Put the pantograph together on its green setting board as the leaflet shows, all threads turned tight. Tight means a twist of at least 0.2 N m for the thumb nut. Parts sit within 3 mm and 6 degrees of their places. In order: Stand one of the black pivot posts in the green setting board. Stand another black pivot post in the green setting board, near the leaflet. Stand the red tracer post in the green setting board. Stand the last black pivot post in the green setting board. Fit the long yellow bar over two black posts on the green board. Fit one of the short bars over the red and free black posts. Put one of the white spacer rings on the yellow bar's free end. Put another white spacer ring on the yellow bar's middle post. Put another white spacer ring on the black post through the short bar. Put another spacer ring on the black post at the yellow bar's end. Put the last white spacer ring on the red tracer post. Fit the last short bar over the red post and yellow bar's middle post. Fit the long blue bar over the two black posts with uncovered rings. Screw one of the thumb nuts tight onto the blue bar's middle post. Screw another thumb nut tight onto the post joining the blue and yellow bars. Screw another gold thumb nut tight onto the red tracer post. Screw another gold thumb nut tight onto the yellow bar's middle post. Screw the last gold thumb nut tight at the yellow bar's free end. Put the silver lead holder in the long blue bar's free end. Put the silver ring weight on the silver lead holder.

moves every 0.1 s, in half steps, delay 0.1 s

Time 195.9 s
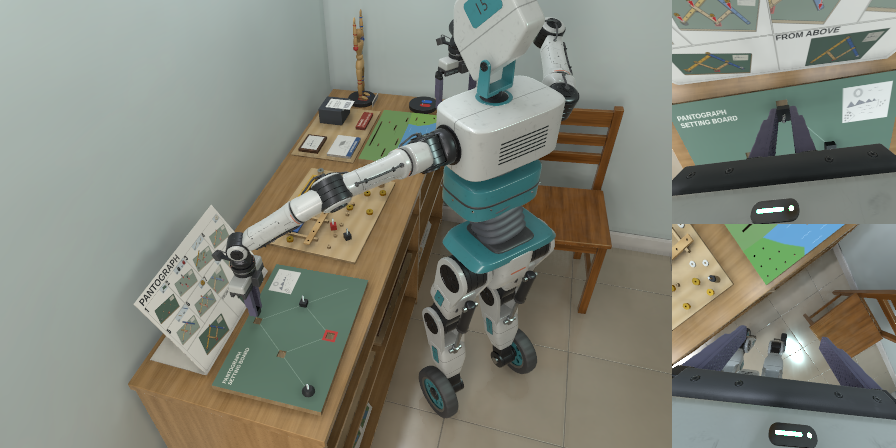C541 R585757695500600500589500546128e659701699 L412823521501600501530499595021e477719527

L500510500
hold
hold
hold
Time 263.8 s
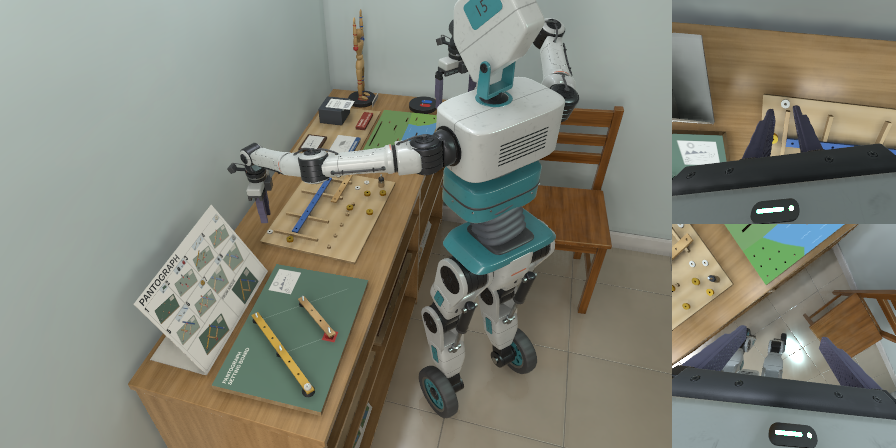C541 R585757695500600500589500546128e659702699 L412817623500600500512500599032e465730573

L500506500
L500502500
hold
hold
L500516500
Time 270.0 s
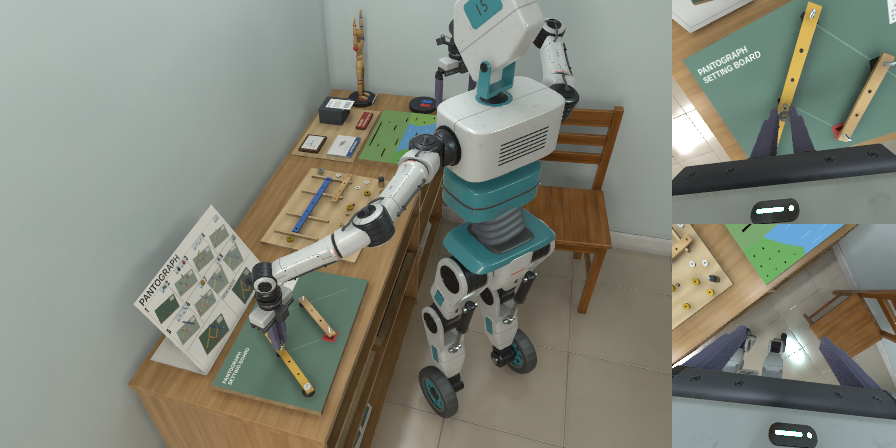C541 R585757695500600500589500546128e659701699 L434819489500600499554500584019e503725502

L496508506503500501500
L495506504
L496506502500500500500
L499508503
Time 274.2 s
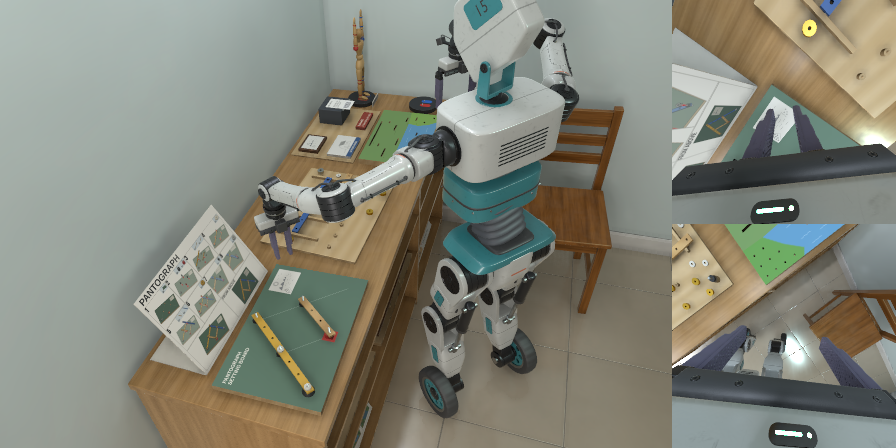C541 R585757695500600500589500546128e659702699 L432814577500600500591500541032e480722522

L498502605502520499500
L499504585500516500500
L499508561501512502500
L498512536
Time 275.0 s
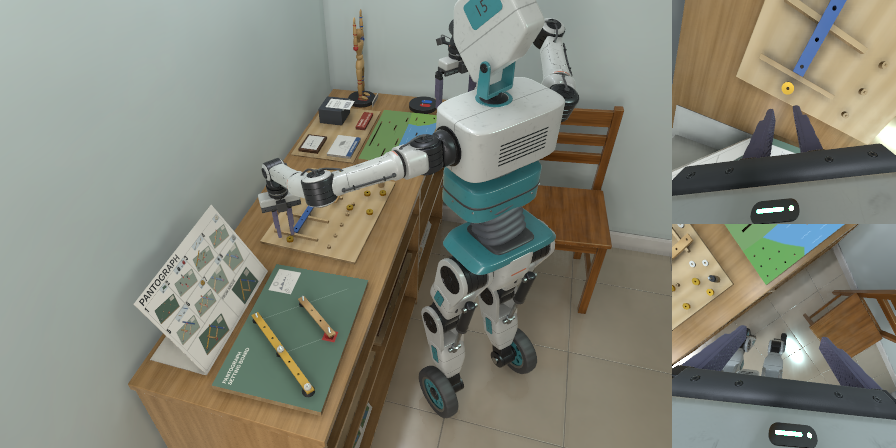C541 R585757695500600500589500546128e659702699 L431818601500600500597500526032e470726542

L500500500
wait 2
B500500497
B500500488
B500500476
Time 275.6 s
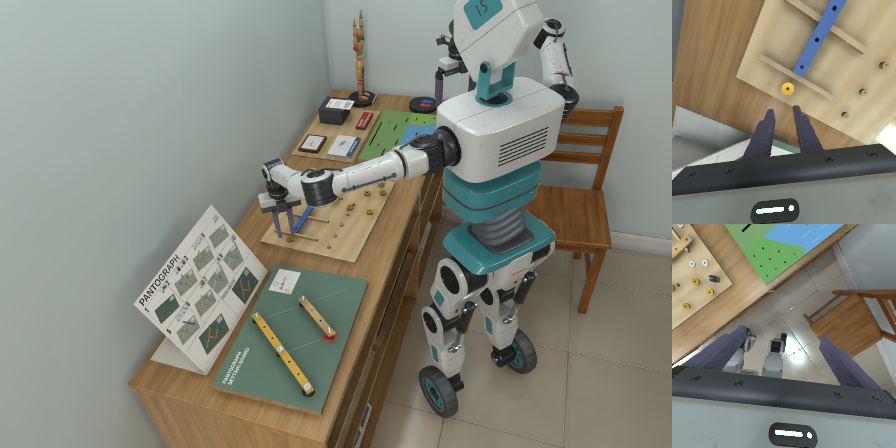C541 R585757695500600500589500546128e659702699 L431818602500600500597500526032e470726542

L501500502 B500500463
R503500501 B500500452
L501500502 B500500442
L501500502 B500500435
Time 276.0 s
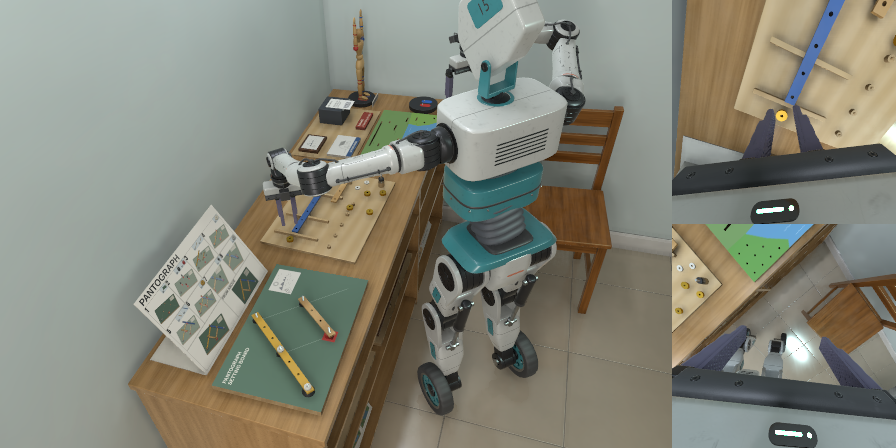C541 R600757696500600500594500534128e676702688 L435818624500600500599500513032e464726563

B500500430
R502500499 B500500427
L500498500 B500500426
B500500427
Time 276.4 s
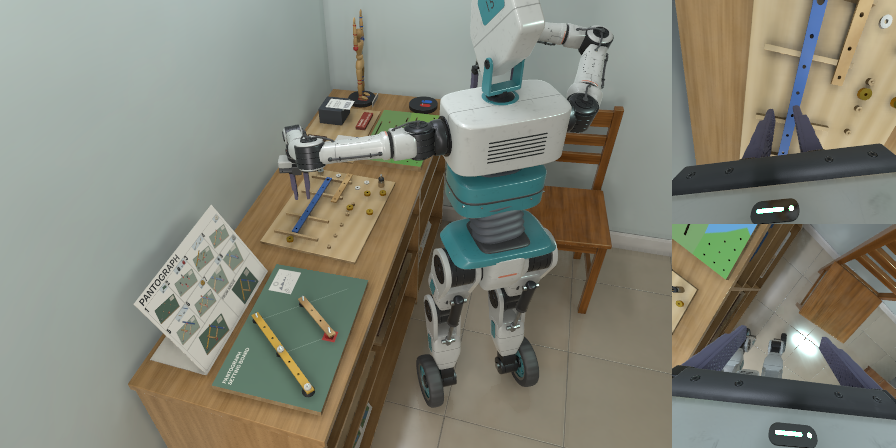C541 R624757694500600500599500513128e698702669 L447818660500600500600500491032e463726595

L501500502 B500500431
B500500437
B500500445
R498500501 L497500499 B500500455
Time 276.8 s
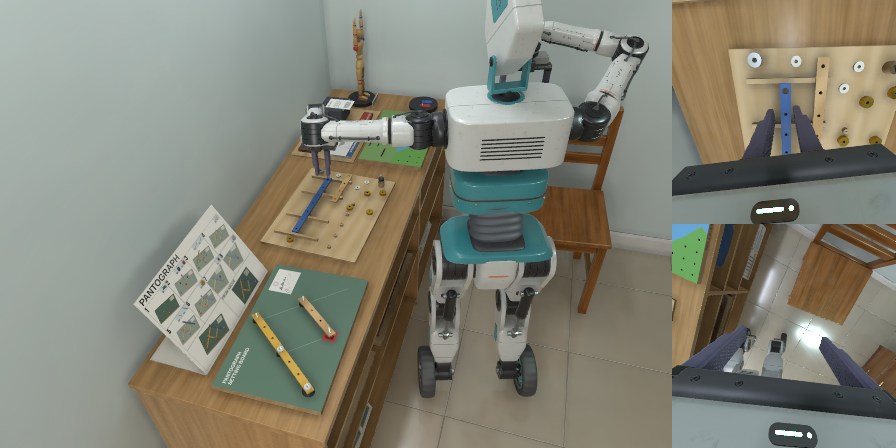C541 R644757688500600500600500494128e709702653 L464818687500600500596500472032e466726616

L497500497 B500500466
B500500478
B500500490
R498500501 L499500498
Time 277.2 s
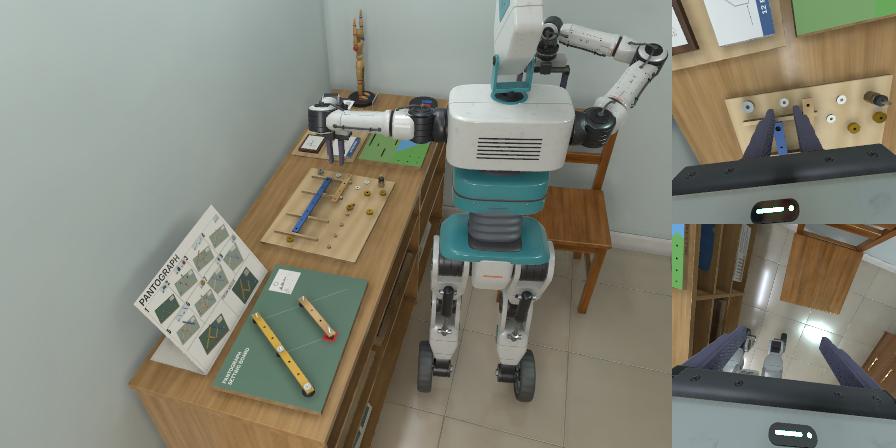C541 R655757682500600500599500483128e716702641 L476818702500600500593500462032e470726631

hold
hold
L500500500
hold
hold
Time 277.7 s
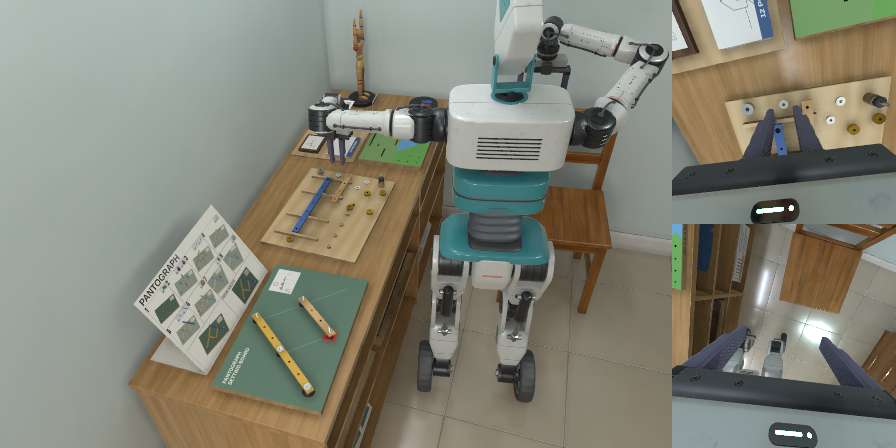C541 R655757682500600500599500483128e716702641 L476818702500600500592500462032e470726631

L499516498
L499532498
L499546498
L497554499
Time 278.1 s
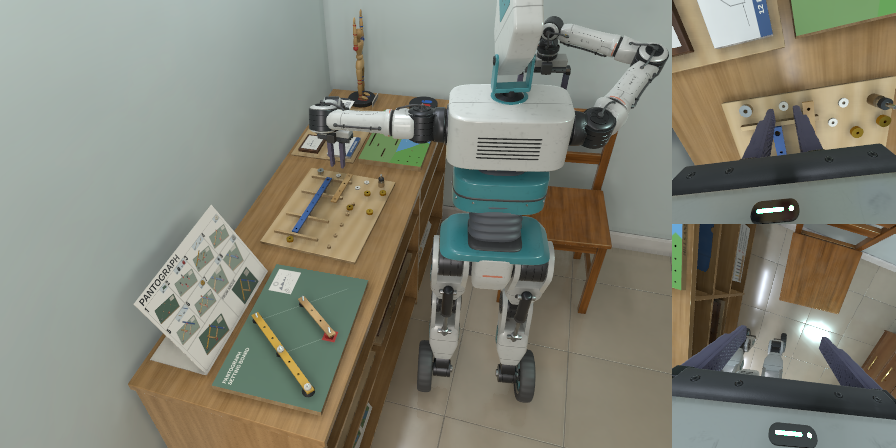C541 R655757682500600500599500483128e716702641 L476823702500600500592500462032e470726632

L500548500
L500536500
L500524500
L498514501
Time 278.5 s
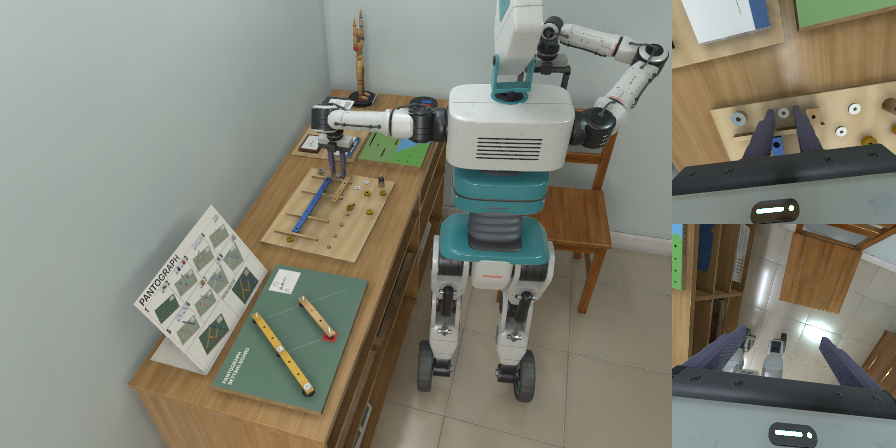C541 R655757682500600500599500483128e716702641 L476832701500600500592500462032e472729636

hold
hold
L500500500500500500482
hold
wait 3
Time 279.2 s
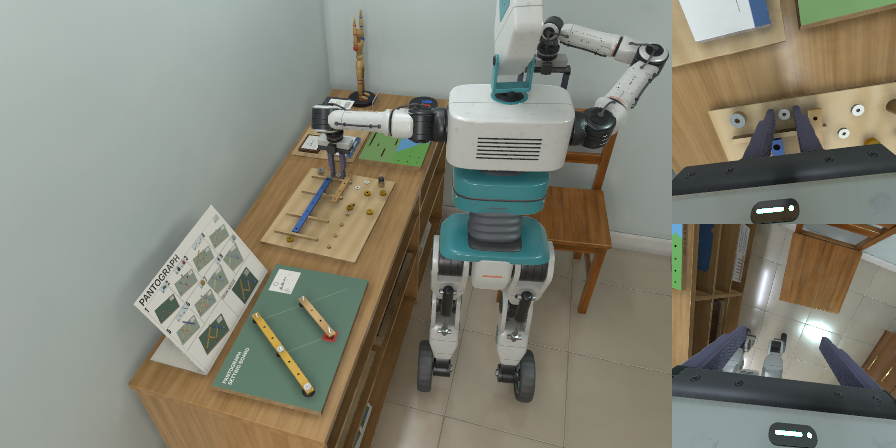C541 R655757682500600500599500483128e716702641 L475834701500600500592500462032e472729636

hold
hold
L500500500500500500492
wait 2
L500490500
L500476500
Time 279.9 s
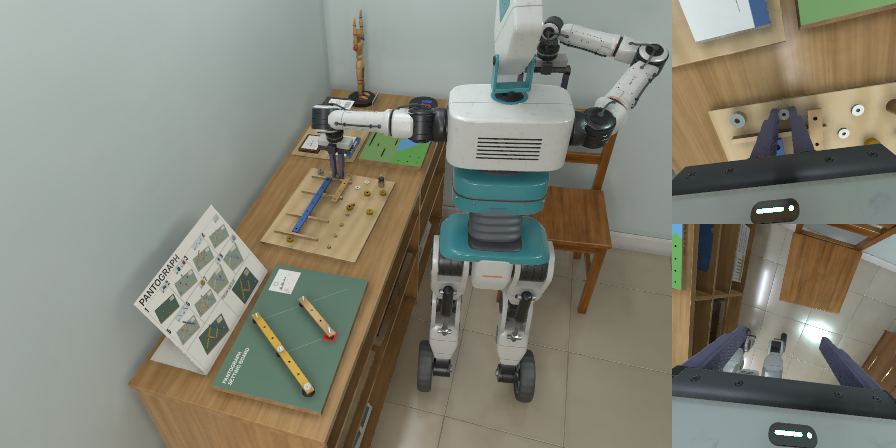C541 R655757682500600500599500483128e716702641 L475833701500600500592500462019e472729636

L498458494
L495446487
L487440469499502498500
L478442446499504498500
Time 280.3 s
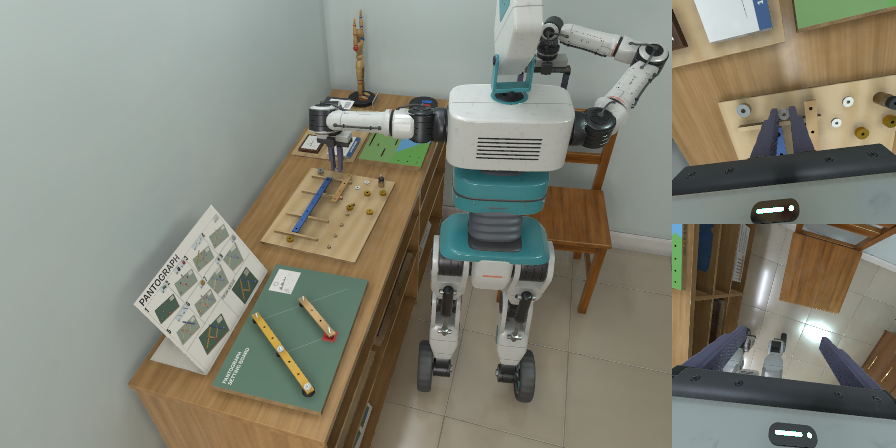C541 R655757682500600500599500483128e716702641 L475823700500600500592500461019e470727632

L466454423500506500500
L457468403498506501500
L453484392499506498500e494482398
L451496388499508498500e502486397
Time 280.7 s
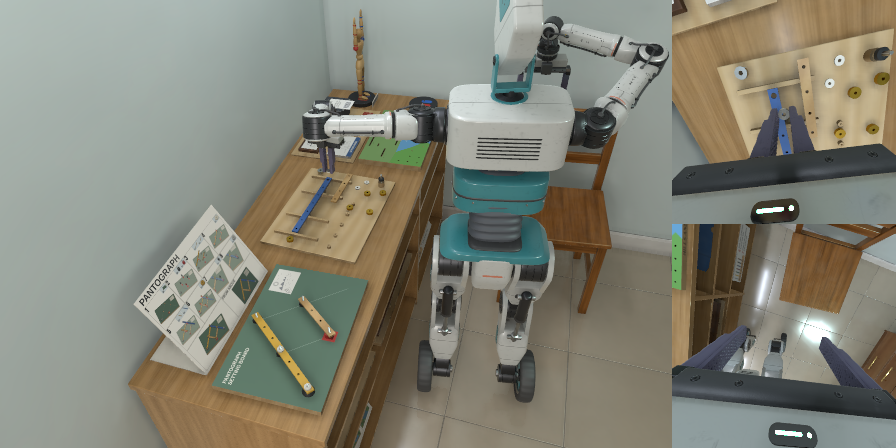C541 R655757682500600500599500483128e716702641 L465814678500600501590500457019e467720607

L449500389499508498500
L452502395498506501500
L460504410498506501500
L471506430e515492448
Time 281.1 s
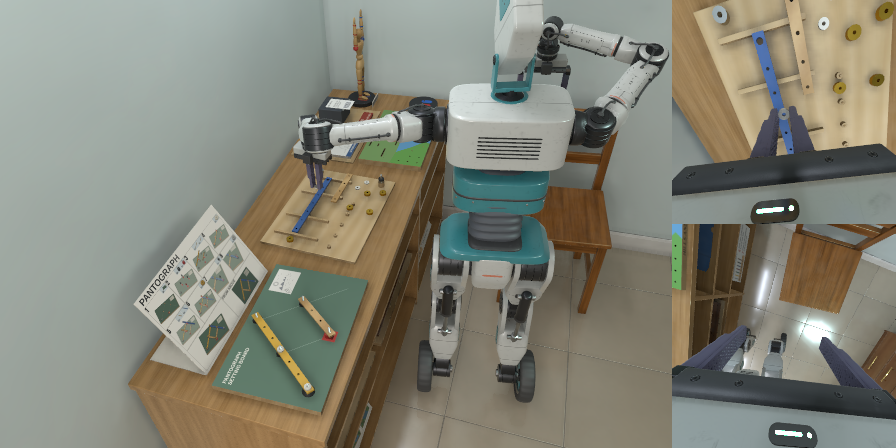C541 R655757682500600500599500483128e716702641 L455814657500600500588500453019e469717591

L479512455500502500500
L488516477500502500500
L494512492
L499510498
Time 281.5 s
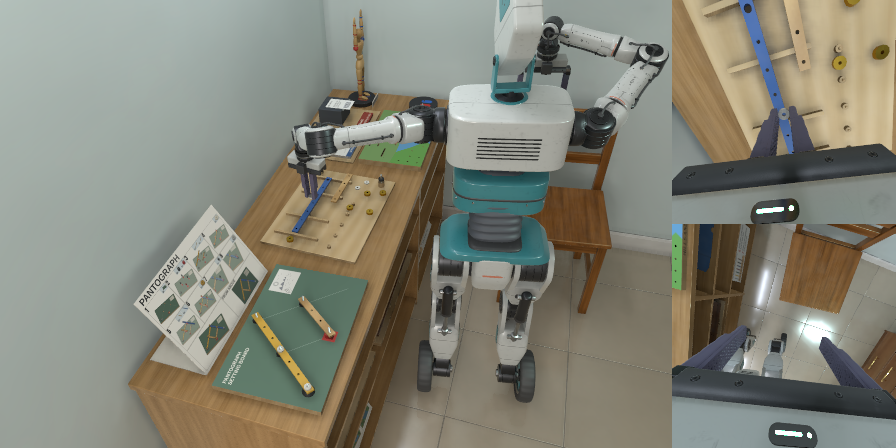C541 R655757682500600500599500483128e716702641 L451817649500600501587500451019e471716584

hold
L500502500
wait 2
B500500501
B500500506
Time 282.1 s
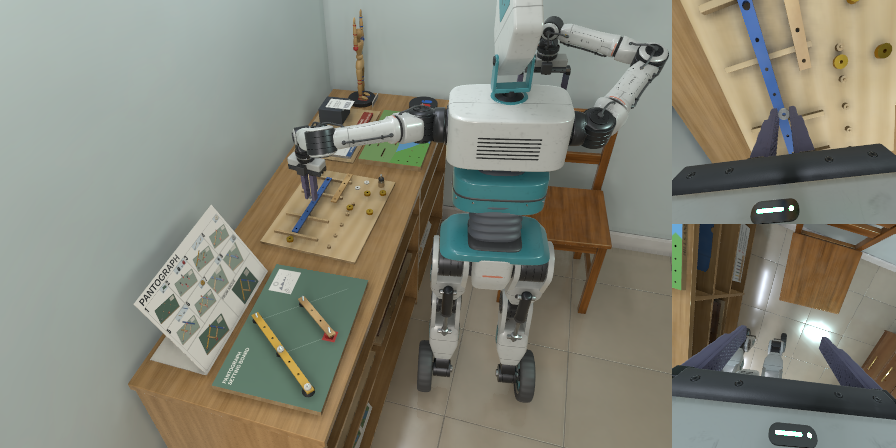C541 R655757682500600500599500483128e716702641 L451818648500600500587500451019e471716584

B500500517
B500500529
R498500501 L499500498 B500500540
L499500498 B500500550
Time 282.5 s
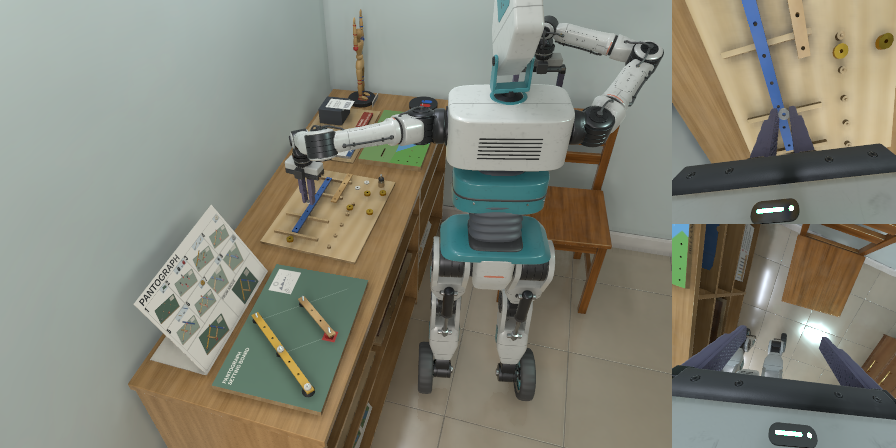C541 R650757685500600500599500488128e713702646 L449818641500600500589500455019e471716578

R498500501 L499500498 B500500558
L499500498 B500500565
L499500498 B500500571
B500500574
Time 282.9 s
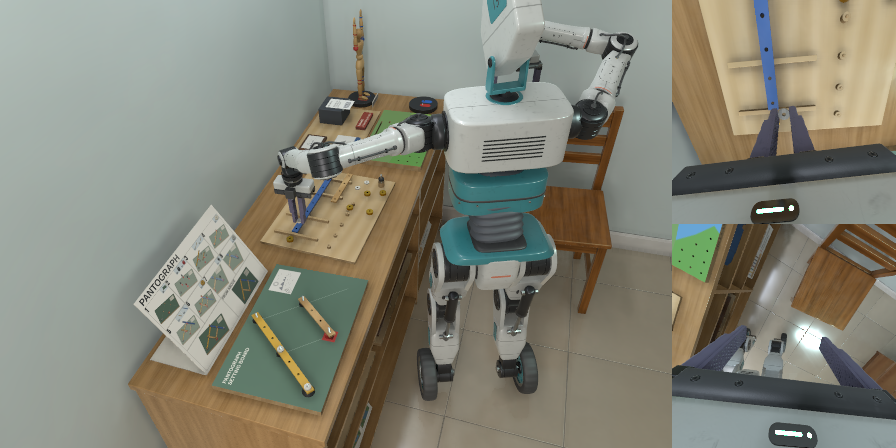C541 R632757692500600500600500505128e701702665 L441818613500600500596500472019e475716555

B500500575
B500500575
B500500573
B500500568
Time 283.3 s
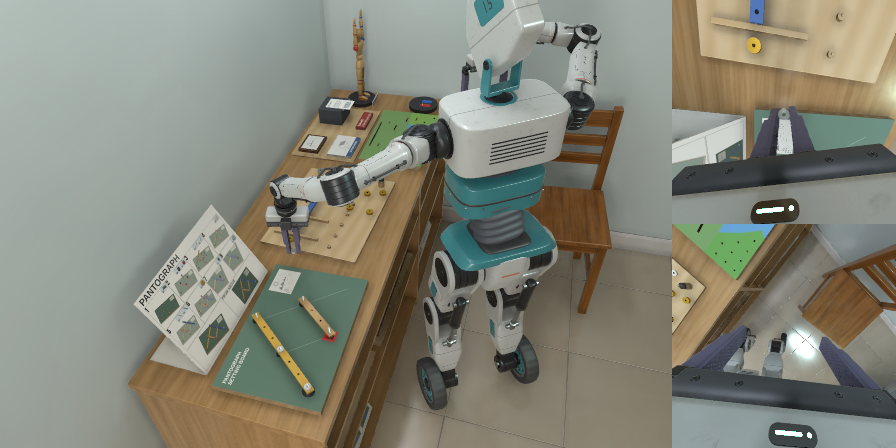C541 R606757696500600500596500528128e679702686 L439818575500600501600500495019e485716526

B500500562
B500500555
B500500546
B500500535
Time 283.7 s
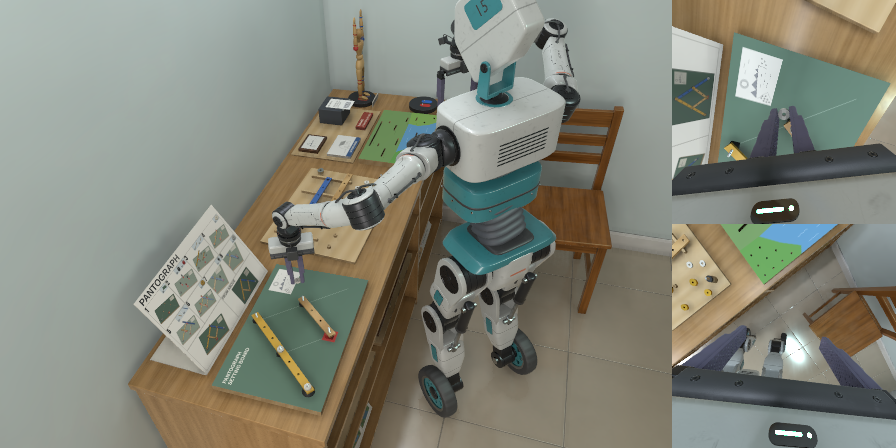C541 R585757695500600500589500546128e658702699 L444818544500600501599500514019e499716505

L501500502 B500500523
R503500501 L499500503 B500500511
L499500503
hold
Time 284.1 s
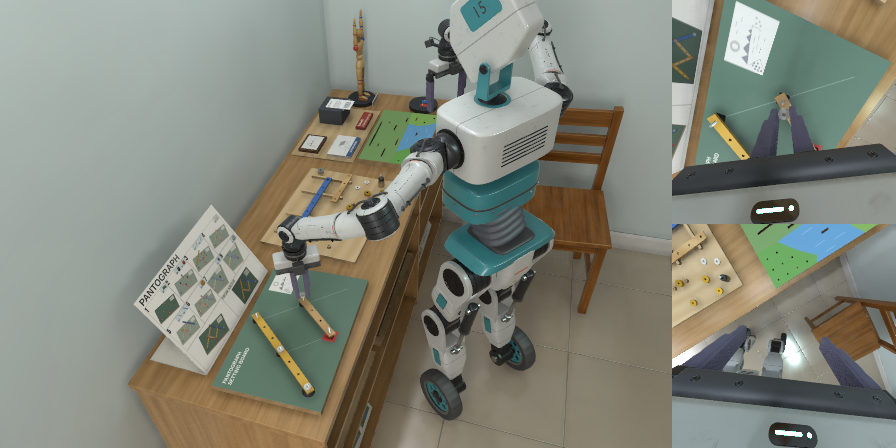C541 R576757693500600500585500553128e650702703 L448818532500600501598500522019e506716497

hold
L500500500
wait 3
L499504503
L499506507
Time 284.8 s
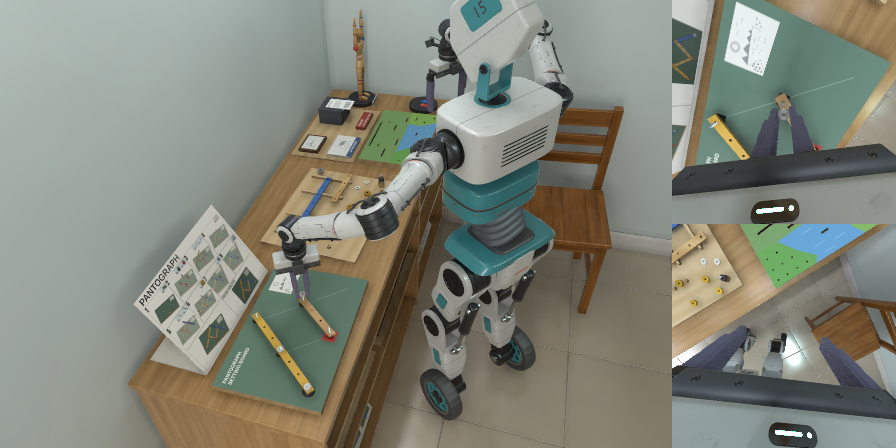C541 R577757693500600500585500553128e650702703 L448818532500600500598500522019e505716497

L497508508
L497508508
L498508505
L500508504
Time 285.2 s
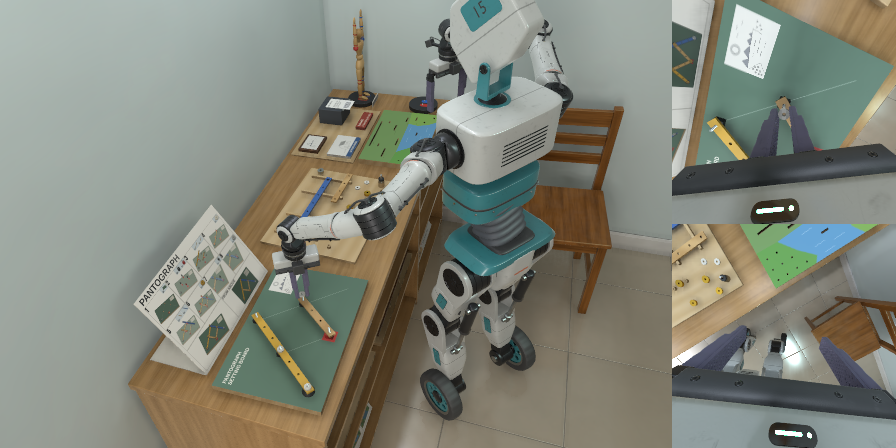C541 R577757693500600500585500553128e650702703 L447819534500600500598500522019e504716498

L500506504
L499506503
L498508501
L500510500
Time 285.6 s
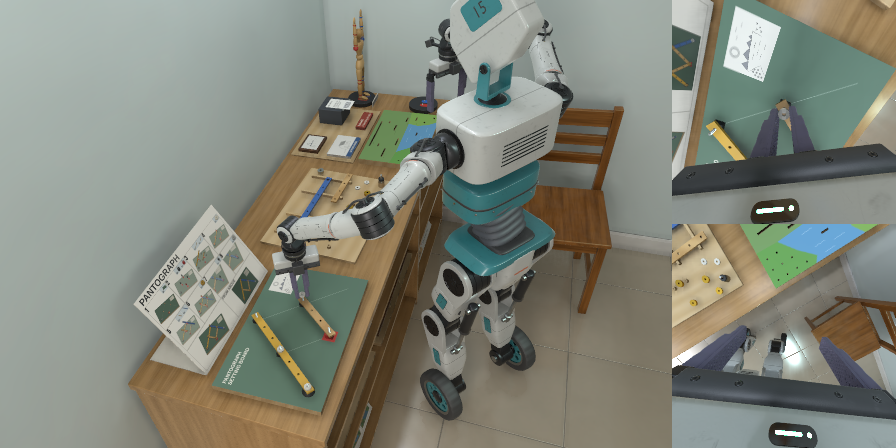C541 R577757693500600500585500553128e650702703 L447821535500600500598500522019e503717499

L500510500
L500510500
L500512500
L500512500
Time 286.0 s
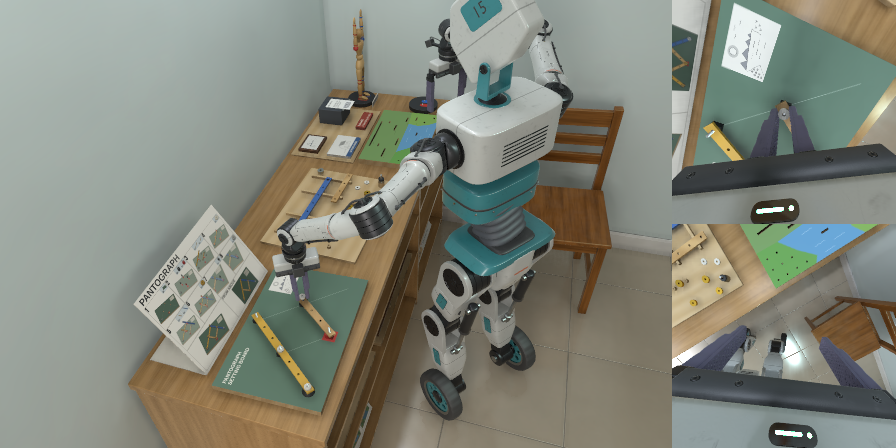C541 R577757693500600500585500553128e650702703 L447823534500600500598500522019e502717499

L500510500
L500510500
L500510500
L500508500
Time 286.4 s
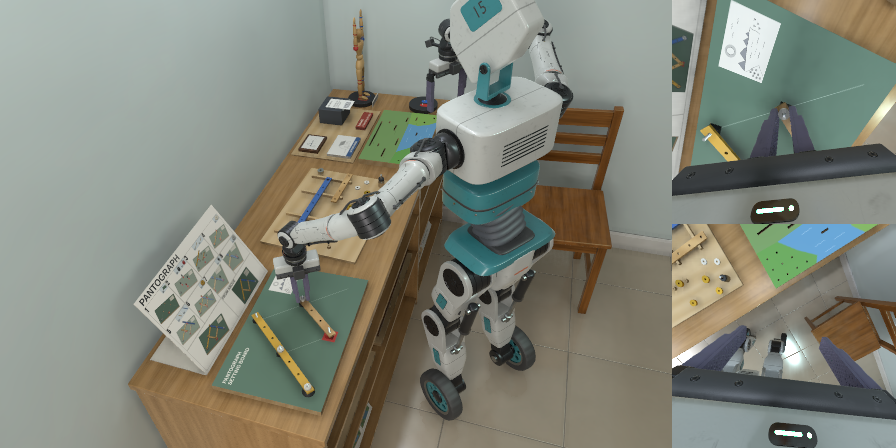C541 R577757693500600500585500553128e650702703 L447826535500600500598500522019e500718500

L500504500
hold
hold
L500502500500500500513
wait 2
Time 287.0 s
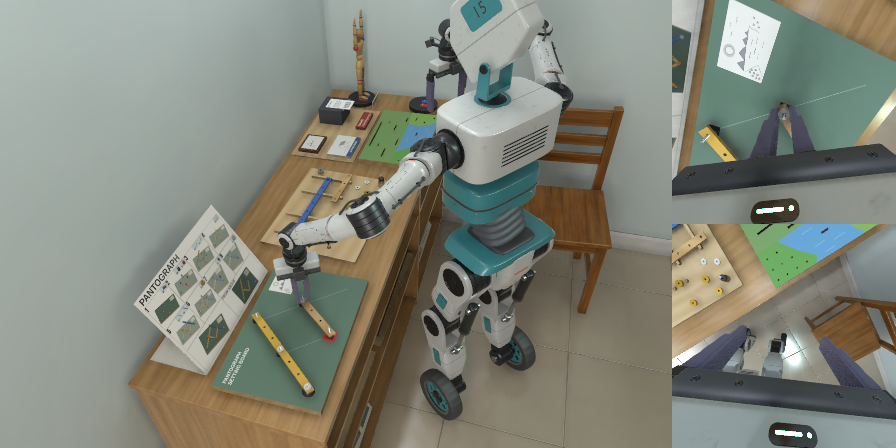C541 R577757693500600500585500553128e650702703 L447827535500600500598500522019e500718500

hold
hold
hold
L500498500
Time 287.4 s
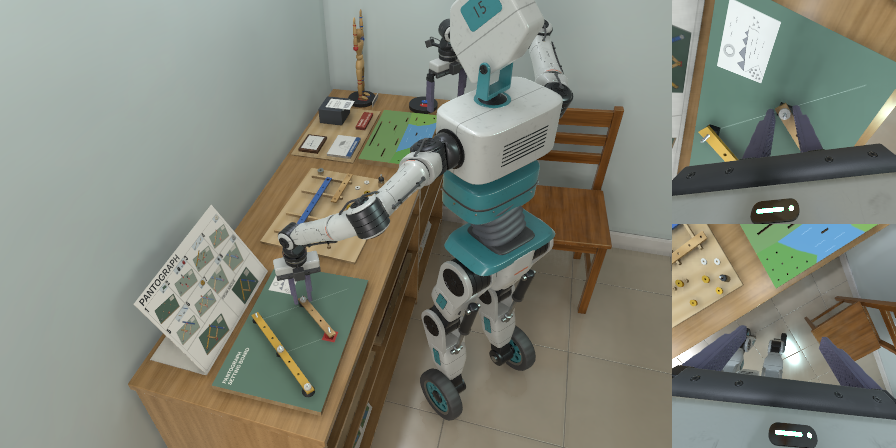C541 R577757693500600500585500553128e650702703 L447827535500600500598500522032e500718501

L500488500
L501474502
L502458506e514496492
L507452517e514494492
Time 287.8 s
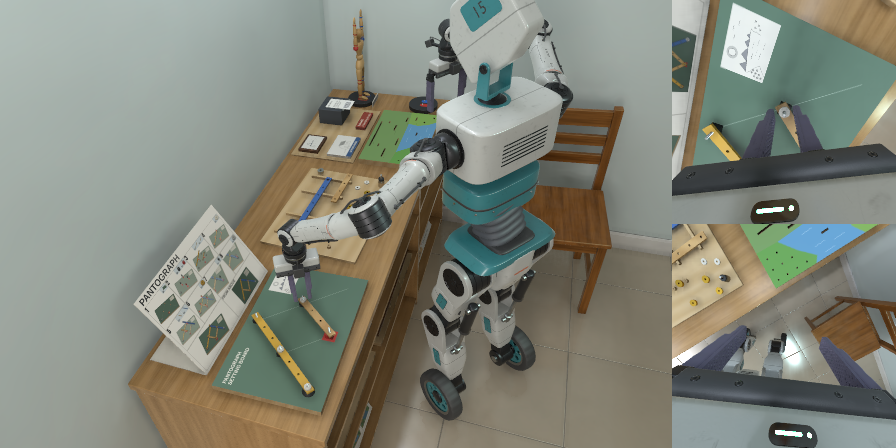C541 R576757693500600500585500553128e650702703 L447823535500600500598500522032e501717500

L513458540e502498499
L519470566499502498500e488500507
L528486592e469504519
L536498611500502500500e458510529
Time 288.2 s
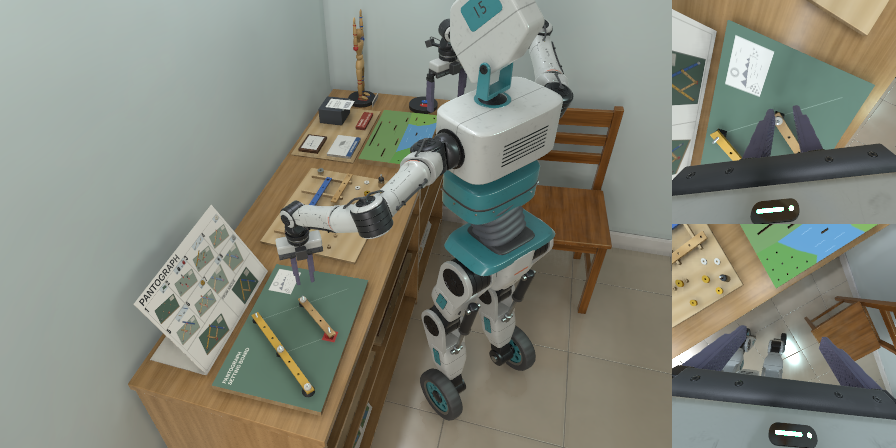C541 R577757693500600500585500553128e650702703 L451814546500600500598500521032e502716499

L539500620500502500500e447514539
L540500622e440518549
L539500625500502500500e436522559
L540500626
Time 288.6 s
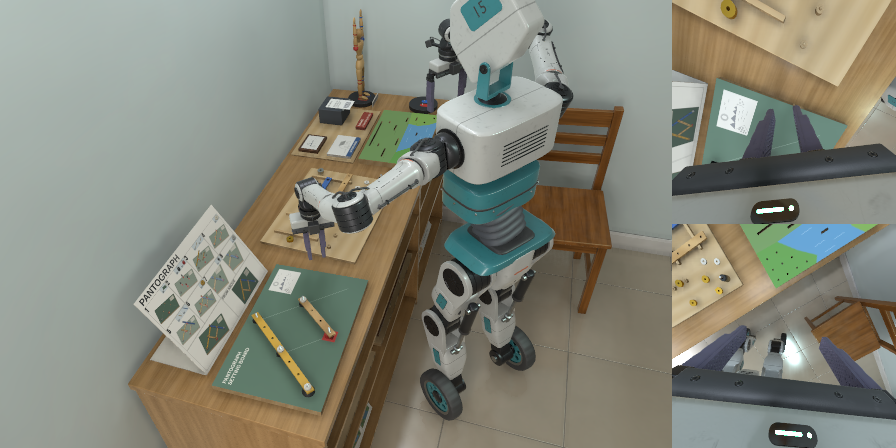C541 R577757693500600500585500553128e650702703 L460814573500600499598500520032e491719508

L540500626502502499500
L539500625502502499500
L541500624500502500500
L542500626500502500500
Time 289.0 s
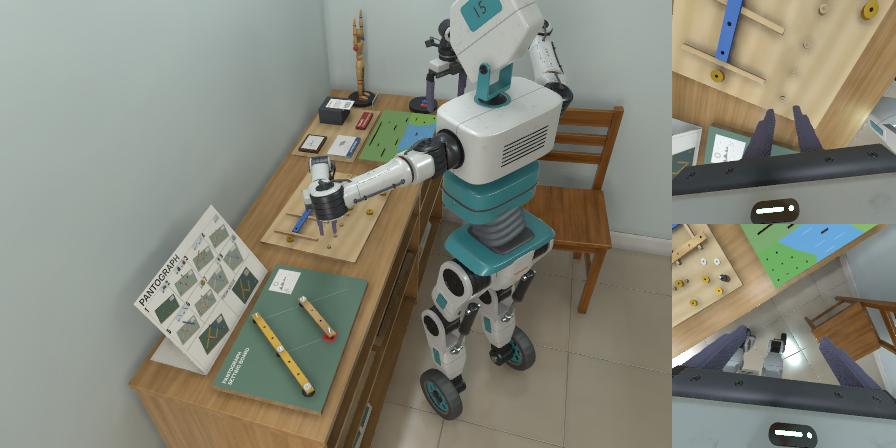C541 R576757693500600500585500553128e650702703 L470814604500600499598500518032e473726533

L540500626502502499500
L539500625502502499500e472514620
L539500625
L540500626500502500500
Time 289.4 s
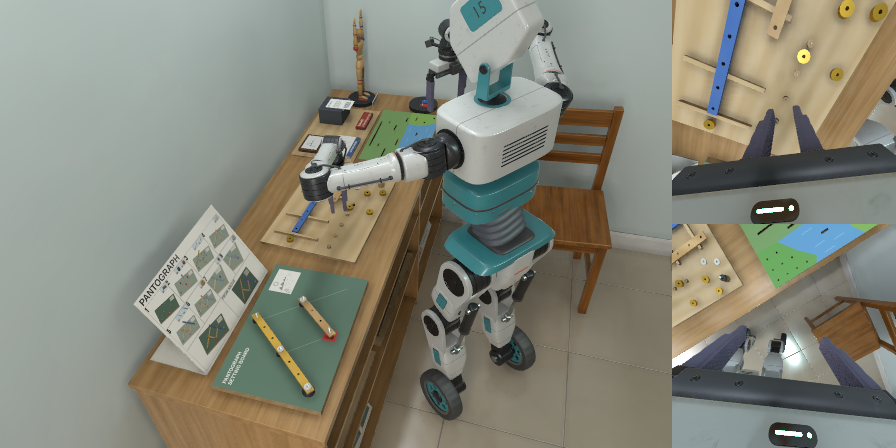C541 R576757693500600500585500553128e650702703 L477814629500600499599500517032e467730553

L542500626502504499500
L539500625503504501500
L538500623
L537500619503502501500
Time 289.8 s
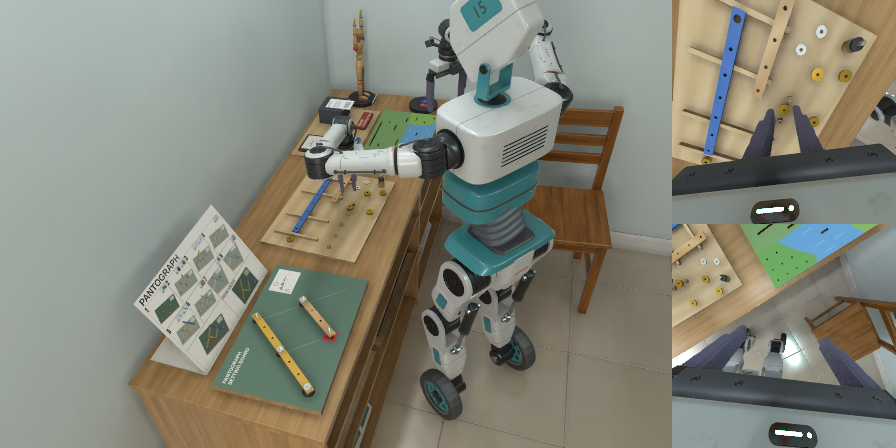C541 R576757693500600500585500553128e650702703 L488815660501600499599500515032e471734588

L532500603
L525504581503502501500
L515510552
L507516527
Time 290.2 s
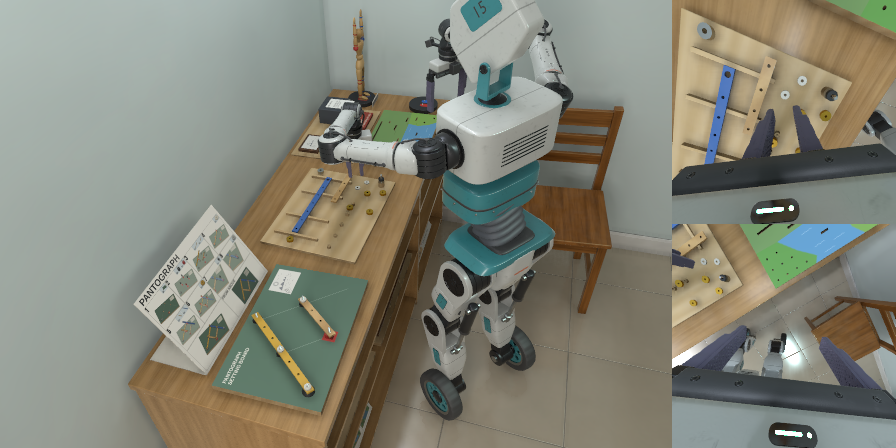C541 R577757693500600500585500553128e650702703 L494816678500600499599500514032e479736606

L500514511
L499510503
L500506500
hold
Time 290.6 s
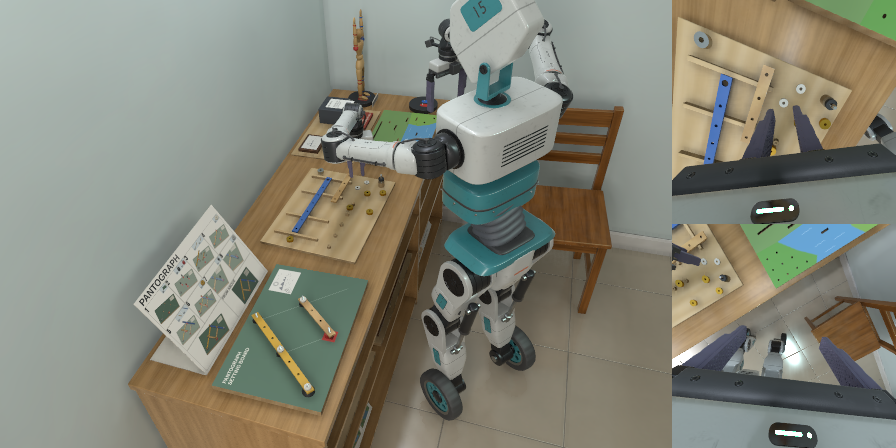C541 R576757693500600500585500553128e650702703 L494818679500600500599500514032e480737607

hold
L498502501
L498514501
L498530501
L500546500
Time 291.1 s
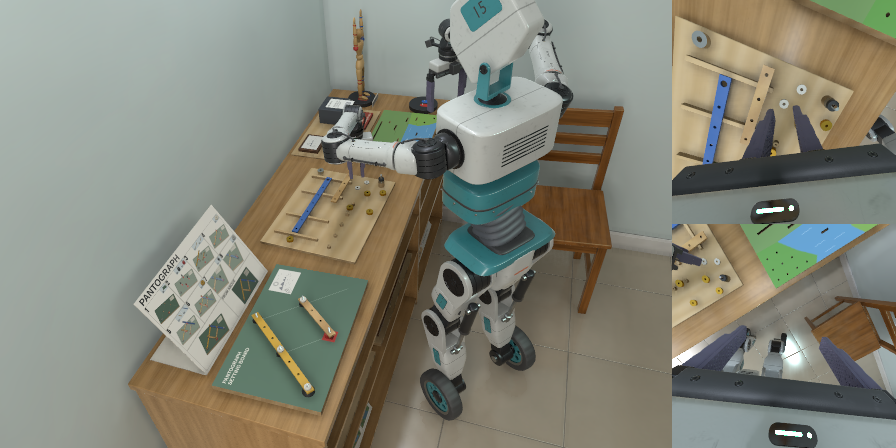C541 R577757693500600500585500553128e650702703 L494821679500600500599500514032e481739607

L500554500
L499548503
L498538501
L500524500
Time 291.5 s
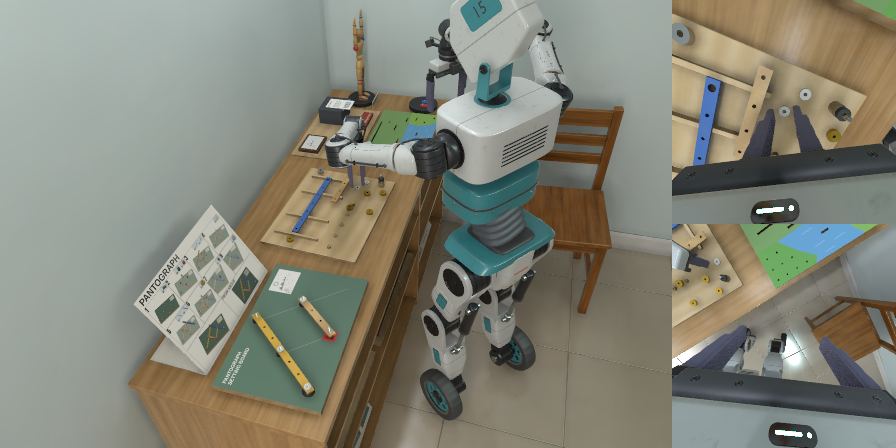C541 R577757693500600500585500553128e650702703 L494832680500600500599500514032e483744608

L500512500
L500504500
hold
hold
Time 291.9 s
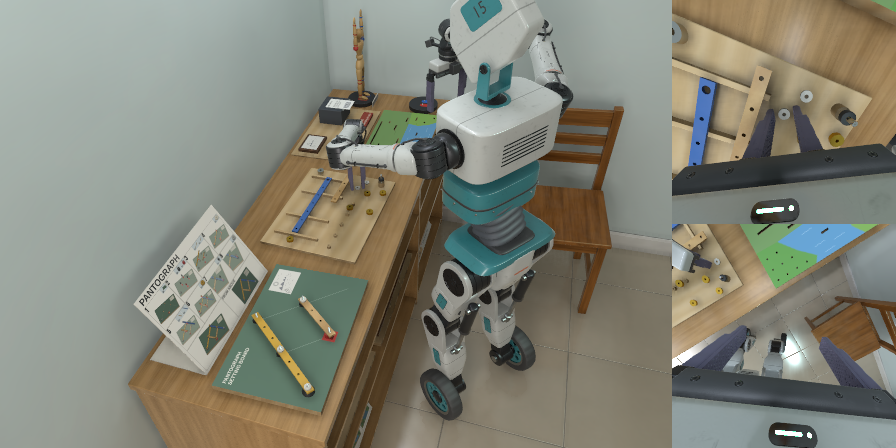C541 R577757693500600500585500553128e650702703 L494833679500600500599500514032e483744608

L500500500500500500482
hold
hold
hold
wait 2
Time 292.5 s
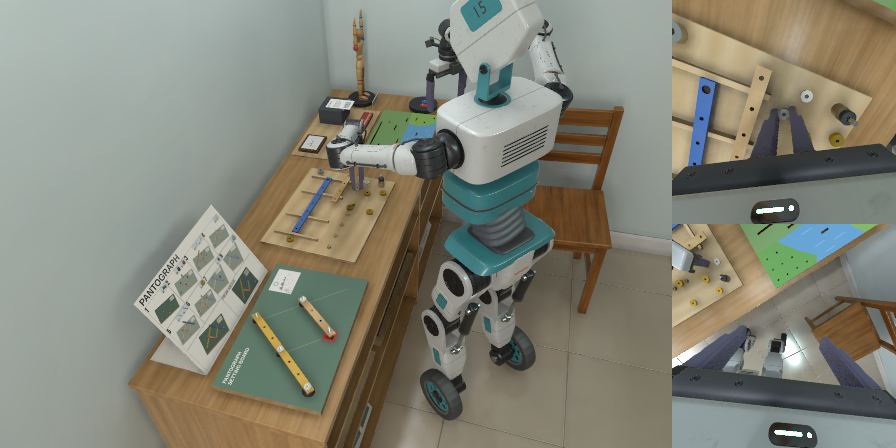C541 R577757693500600500585500553128e650702703 L494833679500600500599500514019e483744608

hold
L500500500500500500493
L500500500500500500504
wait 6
L500488500
L500474500
L496456495
L491444484
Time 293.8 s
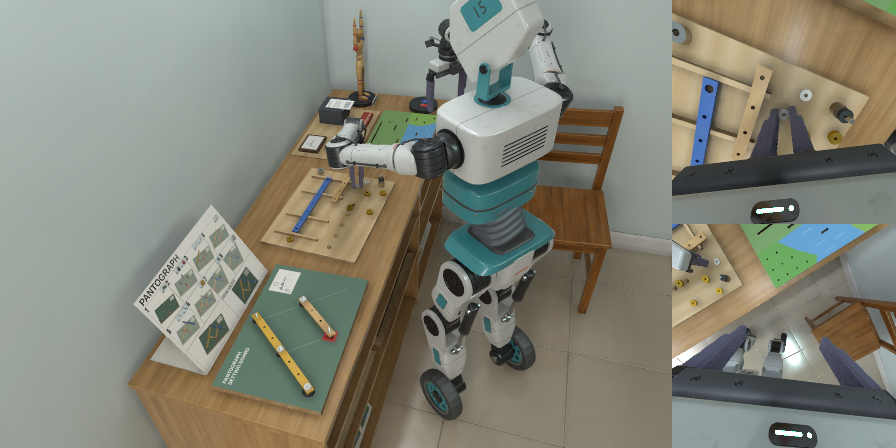C541 R577757693500600500585500553128e650702703 L494829679500600500599500514018e482742607

L483438464
L473442440
L458456416499498498500e454468415
L448472396e456472399
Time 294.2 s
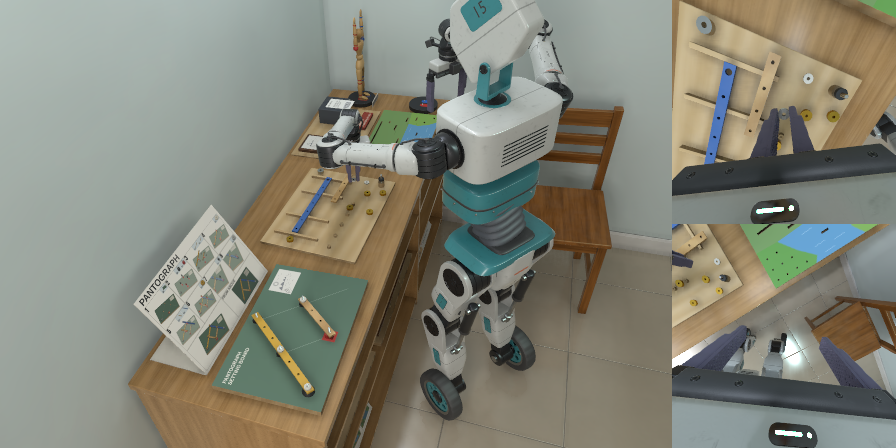C541 R577757693500600500585500553128e650702703 L490818672500600501599500514018e476737599

L444488387
L444498382497498499500
L442502381
L441502379498498501500
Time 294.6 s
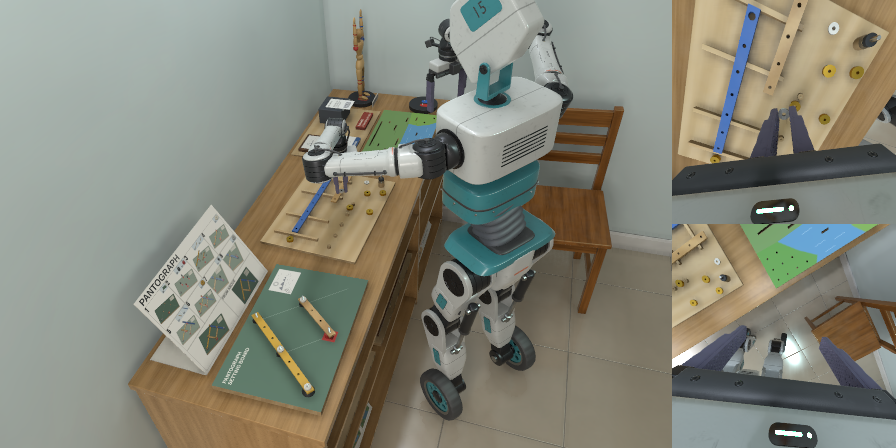C541 R576757693500600500585500553128e650702703 L476814644500600501599500515018e467731567

L442502381
L442502383
L442500381497498499500
L442500381
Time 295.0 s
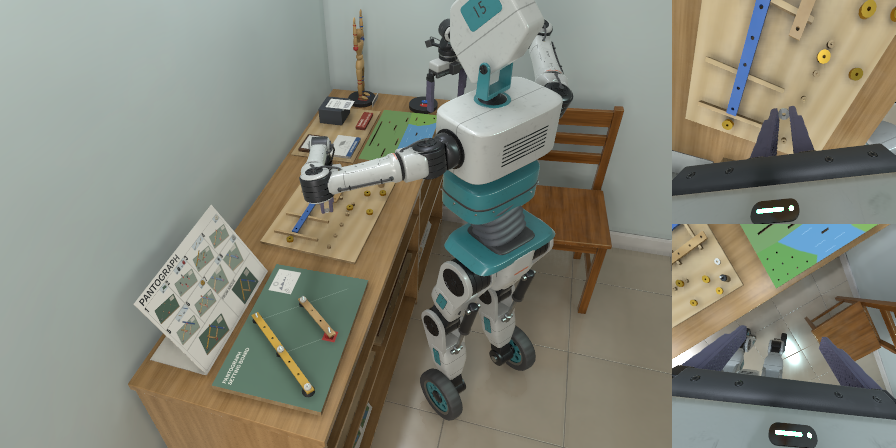C541 R576757693500600500585500553128e650702703 L463814618500600501599500516018e470728542

L442500383500498500500
L441500384
L442500383498498501500
L442500383
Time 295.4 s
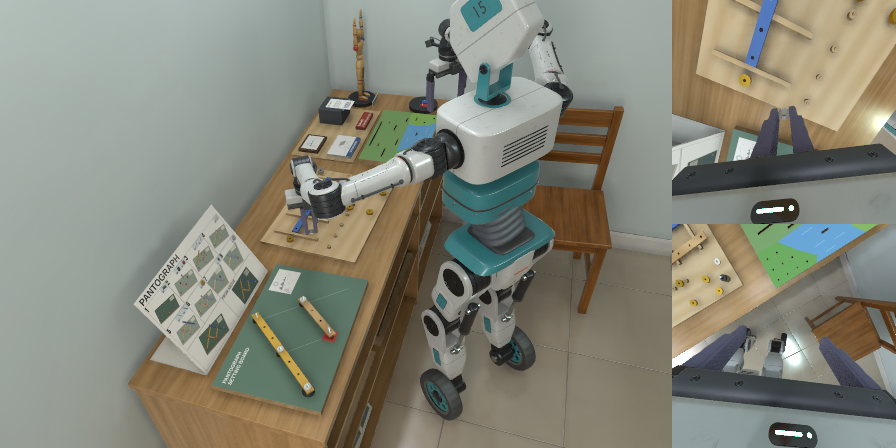C541 R577757693500600500585500553128e650702703 L451814595500600501599500517018e476725527

L442502383500498500500e538488445
L441500384500498500500e535492453
L441498384498498501500e530494463
L442500383498498501500
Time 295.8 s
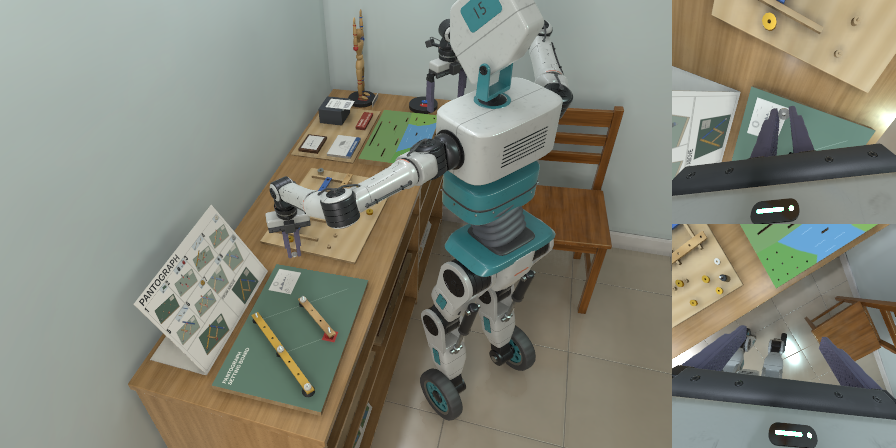C541 R576757693500600500585500553128e650702703 L437814566500600501598500519018e486721513

L442502383
L442500381
L442500383498498501500
L445500389
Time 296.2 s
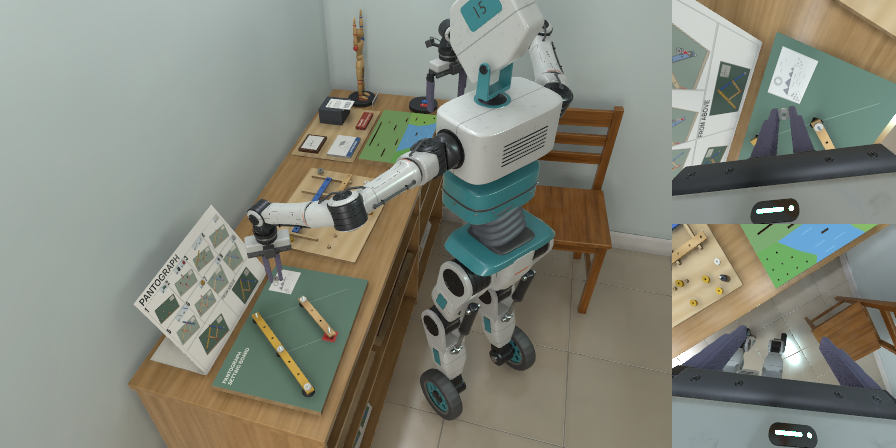C541 R577757693500600500585500553128e650702703 L426814543500600500598500520018e488720511

L452504405
L460506426499500503500
L473512451
L487516473
